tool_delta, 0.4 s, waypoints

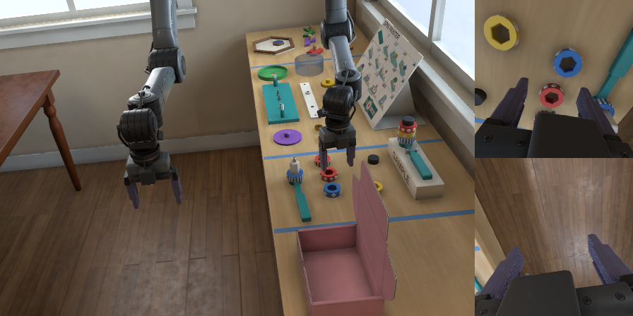R -269 703 906, 0 100 0, -100 0 -4, 94. L 213 826 1169, 0 100 0, -99 -1 -17, 72. Base. Camera 915, -6 55 83, 99 10 0

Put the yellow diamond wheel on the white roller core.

R500500500 L554402551501499492500 B500500500
